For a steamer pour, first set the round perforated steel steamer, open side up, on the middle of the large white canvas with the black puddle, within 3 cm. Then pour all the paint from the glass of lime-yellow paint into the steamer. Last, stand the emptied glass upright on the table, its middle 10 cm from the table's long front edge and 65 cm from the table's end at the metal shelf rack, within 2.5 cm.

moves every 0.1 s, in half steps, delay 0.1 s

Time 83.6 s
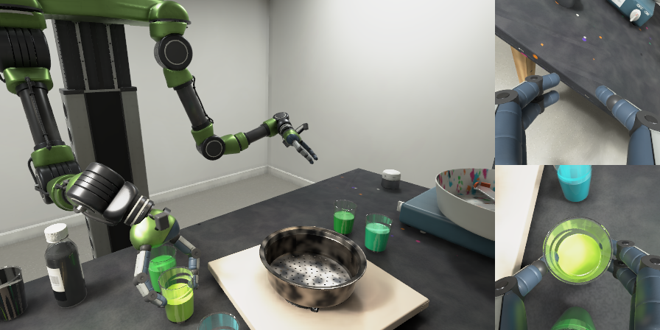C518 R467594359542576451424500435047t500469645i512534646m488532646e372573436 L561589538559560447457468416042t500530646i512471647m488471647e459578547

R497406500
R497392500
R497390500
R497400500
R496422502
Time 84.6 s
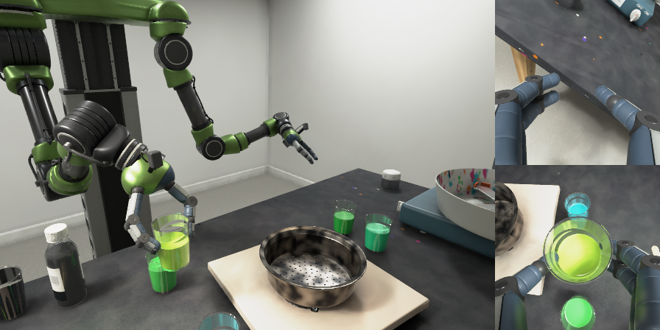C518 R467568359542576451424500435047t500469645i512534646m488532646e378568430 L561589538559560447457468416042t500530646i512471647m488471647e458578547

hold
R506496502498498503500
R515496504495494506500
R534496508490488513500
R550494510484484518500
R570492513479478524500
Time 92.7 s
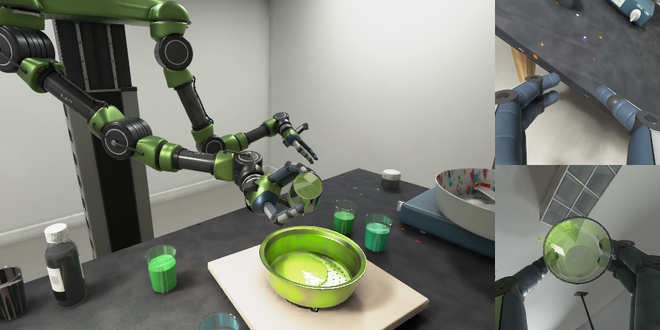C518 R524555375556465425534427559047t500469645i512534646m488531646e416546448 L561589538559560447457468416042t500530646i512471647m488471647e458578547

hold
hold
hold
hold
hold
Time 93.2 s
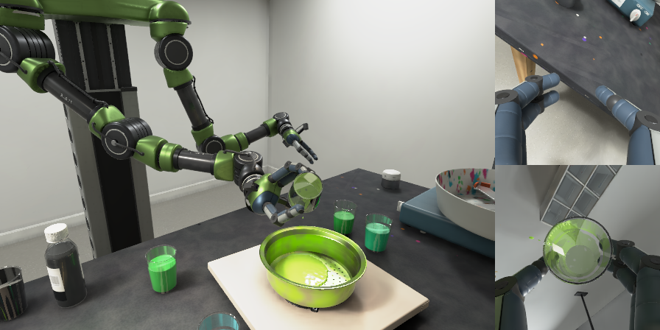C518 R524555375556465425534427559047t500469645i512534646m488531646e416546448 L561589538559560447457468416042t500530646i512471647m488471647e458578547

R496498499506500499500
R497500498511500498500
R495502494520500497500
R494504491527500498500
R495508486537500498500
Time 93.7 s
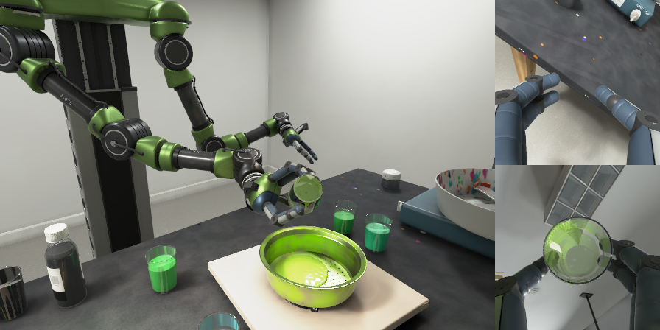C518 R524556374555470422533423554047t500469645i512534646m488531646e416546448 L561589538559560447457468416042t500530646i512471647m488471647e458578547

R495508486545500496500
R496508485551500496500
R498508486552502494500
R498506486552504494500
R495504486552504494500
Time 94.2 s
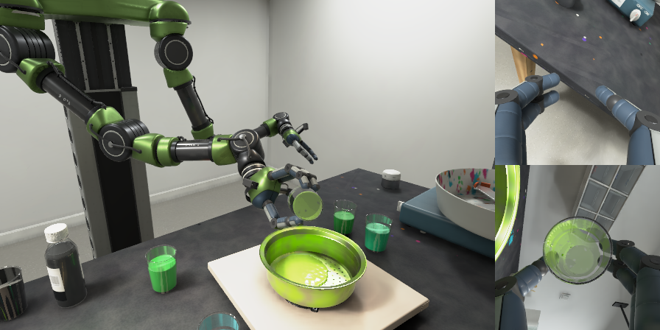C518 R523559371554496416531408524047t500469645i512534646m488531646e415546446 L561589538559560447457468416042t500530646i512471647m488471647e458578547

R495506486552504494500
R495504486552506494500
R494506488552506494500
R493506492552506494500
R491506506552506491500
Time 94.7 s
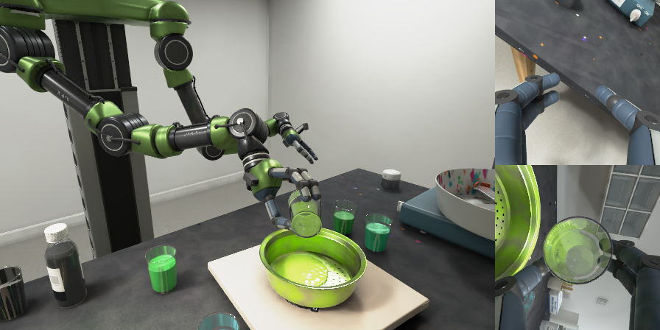C518 R523561368551521417528404492047t500469645i512534646m488531646e417541442 L561589538559560447457468416042t500530646i512471647m488471647e458578547

R489504522551508488500
R485502544550508487500
R482500564551508486500
R480500580551508486500
R477498590549510484500
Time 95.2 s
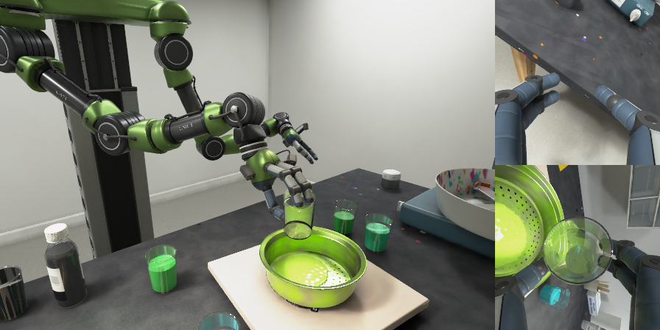C518 R521563375549545426519411458047t500469645i512534646m488531646e417540439 L561589538559560447457468416042t500530646i512471647m488471647e458578547

R478500596549510484500
R476500599549510484500
R476500599549510484500
R476504599549510484500
R476510599549510484500
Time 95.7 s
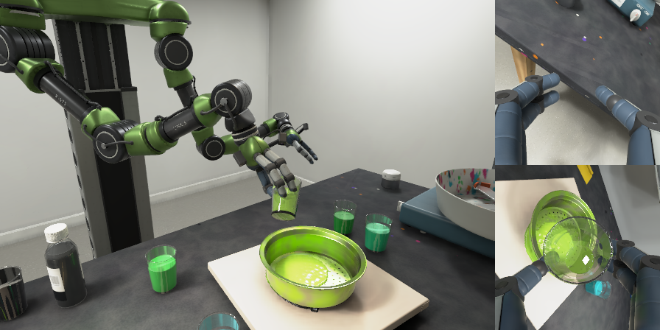C518 R516564396551564442505431428047t500469645i512534646m488531646e413548442 L561589538559560447457468416042t500530646i512471647m488471647e458578547

R476516599549510482500
R475522601549512482500
R475528604549512482500
R475532604549512484500
R475534604549512484500
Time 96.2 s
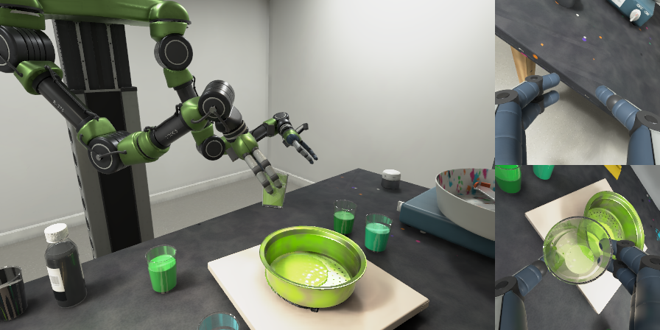C518 R512568415555573459493455411047t500469645i512534646m488531646e407555445 L561589538559560447457468416042t500530646i512471647m488471647e458578547

R475534604548512483500
R475536601548512483500
R475542596545510484500
R477552590539510484500
R480564577531506488500
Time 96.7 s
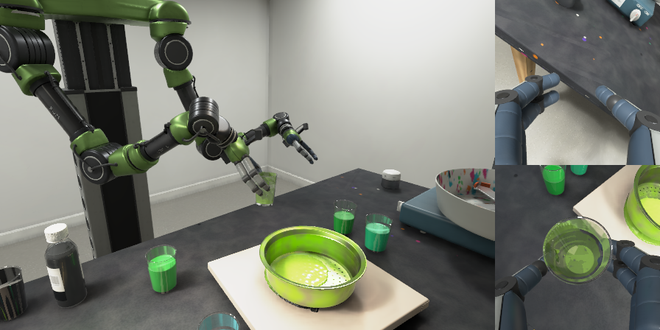C518 R508576435560577479483487402047t500469645i512534646m488531646e397565451 L561589538559560447457468416042t500530646i512471647m488471647e458578547

R482576564522504491500
R487578548
R489576534
R493562520
R494548511
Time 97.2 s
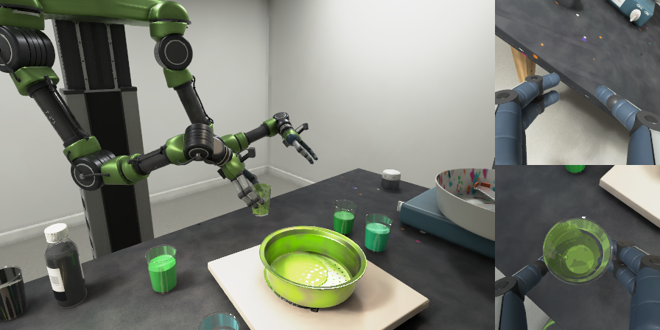C518 R506591446563576487480500402047t500469645i512534646m488531646e387572456 L561589538559560447457468416042t500530646i512471647m488471647e458578547

R496532505
R498520503
R497510500
hold
R497500500
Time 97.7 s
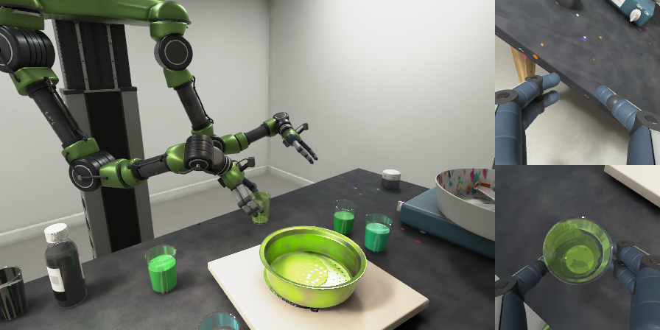C518 R506597447563576487480500402047t500469645i512534646m488531646e384573457 L561589538559560447457468416042t500530646i512471647m488471647e458578547

hold
hold
hold
Rt500524492i500480495m500480495
Rt500510498i500491499m500492499
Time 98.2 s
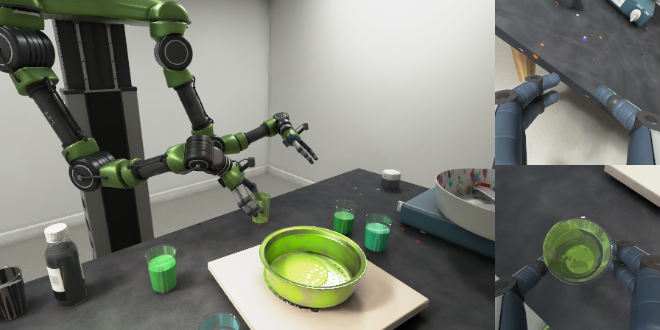C518 R506597447563576487480500402047t500469645i512534646m488532646e384573457 L561589538559560447457468416042t500530646i512471647m488471647e458578547

Rt500499500i500501500m500501500
Rt500498500i500502500m500502500
Rt500498500i500503500m500503500
Rt500497500i500504500m500503500
Rt500489500i500509500m500510500
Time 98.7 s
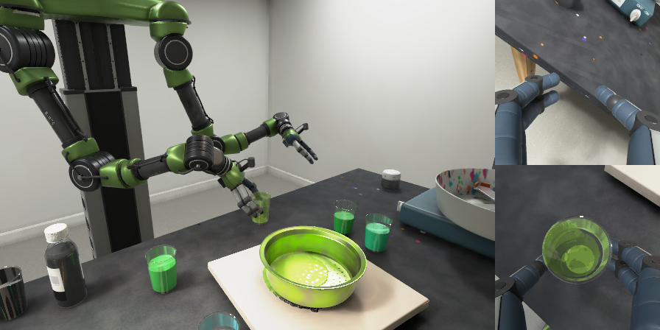C518 R506597447563576487480500402053t500466645i512537647m488534647e384573457 L561589538559560447457468416042t500530646i512471647m488471647e458578547

Rt500485500i500511500m500513500
hold
hold
hold
hold
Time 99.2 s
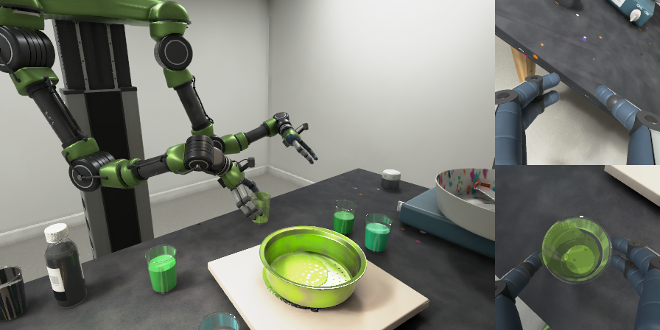C518 R506597447563576487480500402079t500451645i512548647m488547647e384573457 L561589538559560447457468416042t500530646i512471647m488471647e458578547

Rt500500501
R494494501
R489486502
R482474504
R472460507
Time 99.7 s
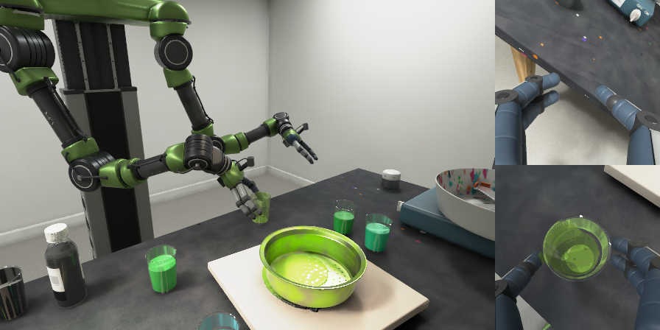C518 R505595447563576487480500402080t500451646i512548647m488547647e384573457 L561589538559560447457468416042t500530646i512471647m488471647e458578547

R461444508
R453428510
R447412510
R443400512
R444400511
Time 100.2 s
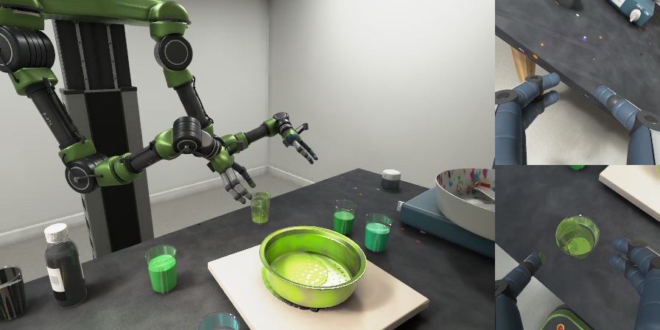C518 R497583449564576487480500402080t500451646i512548647m488547647e381574457 L561589538559560447457468416042t500530646i512471647m488471647e458578547

R449406512
R458422509
R468440506
R480464503
R489480502
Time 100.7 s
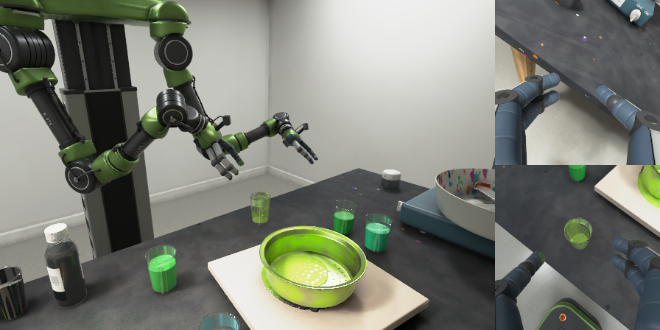C518 R489567451564576487480500402080t500451646i512548647m488547647e381574457 L561589538559560447457468416042t500530646i512471647m488471647e458578547

hold
hold
hold
hold
hold
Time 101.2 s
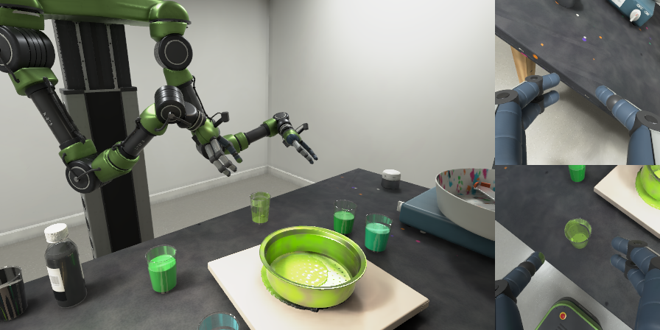C518 R488566451563576487480500402080t500451646i512548647m488547647e382574457 L561589538559560447457468416042t500530646i512471647m488471647e458578547

hold
hold
R500500500
hold
hold
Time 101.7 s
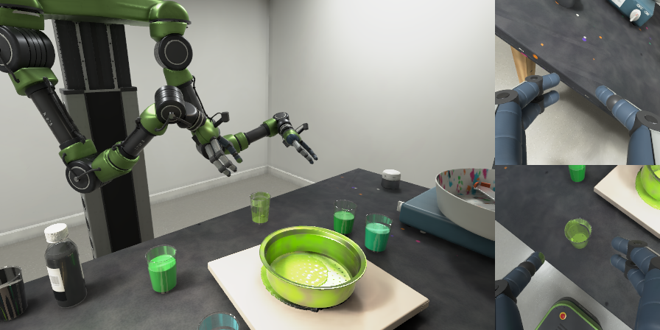C518 R489566451563576487480500402080t500451646i512548647m488547647e382574457 L561589538559560447457468416042t500530646i512471647m488471647e458578547

hold
hold
hold
hold
hold
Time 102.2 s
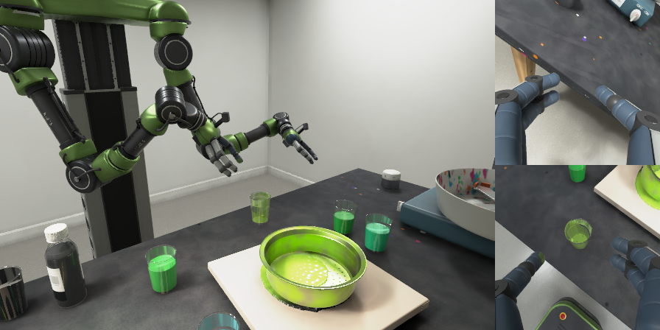C518 R489566451563576487480500402080t500451646i512548647m488547647e382574457 L561589538559560447457468416042t500530646i512471647m488471647e458578547

hold
hold
hold
hold
hold
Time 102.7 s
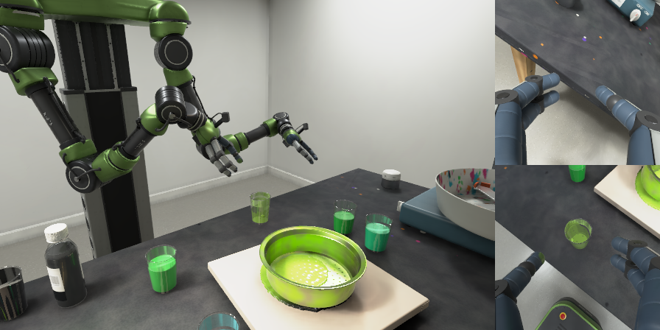C518 R489566451563576487480500402080t500451646i512548647m488547647e382574457 L561589538559560447457468416042t500530646i512471647m488471647e458578547

hold
hold
hold
hold
hold
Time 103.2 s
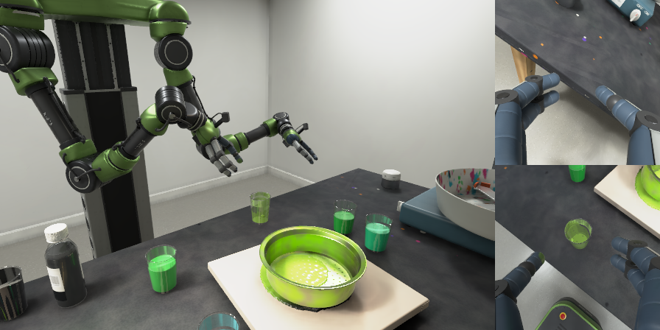C518 R489566451563576487480500402080t500451646i512548647m488547647e382574457 L561589538559560447457468416042t500530646i512471647m488471647e458578547

done
